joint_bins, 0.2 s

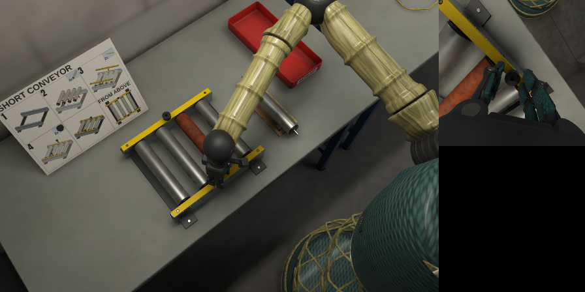R joints 105 34 71 117 96 75 -100, 628 -33 109, 1 0 -100, 0 100 0, 39. Torso joints 629. Base. Camera 457 398 1371, 15 -38 -91, -94 -35 -1

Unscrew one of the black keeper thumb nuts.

129 128 126 128 130 126 206 90 128 128 128 128
